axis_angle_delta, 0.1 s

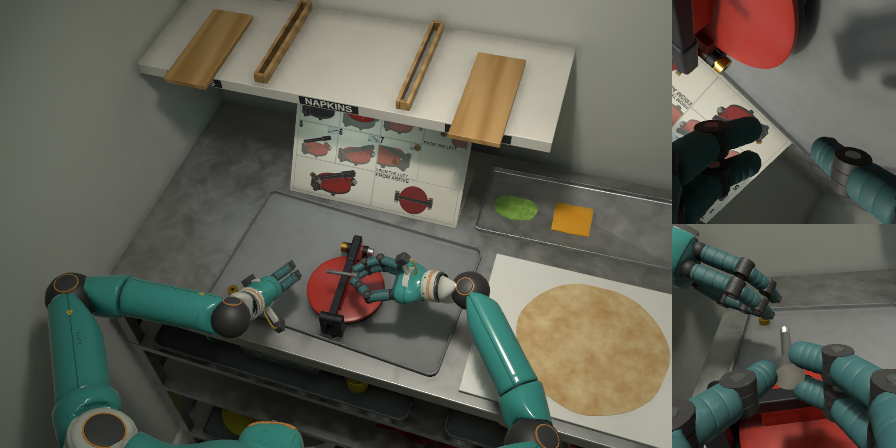R 553 -3 146, 3 96 -27, 100 -3 0, 7, tips 0 -12 145, 12 11 146, -12 12 146. L 529 161 111, 82 0 -58, -39 74 -55, 29, tips 0 25 145, 12 -21 146, -12 -21 146. Base. Camera -219 -333 1374, 56 27 -78, 34 -94 -7

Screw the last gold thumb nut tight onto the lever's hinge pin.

right position: 0.0 0.0 0.0; gripper: 0.0; thumb: 0.0 1.4 -0.6; index: 0.0 -1.0 -0.4; middle: 0.0 -1.2 -0.5
left position: 0.0 1.5 -0.7; rotation: -0.73 0.00 0.68 16.2; gripper: 2.7; thumb: 0.0 0.0 0.0; index: 0.0 -0.1 0.0; middle: 0.0 -0.1 0.0
base: 0.0 0.0 0.0
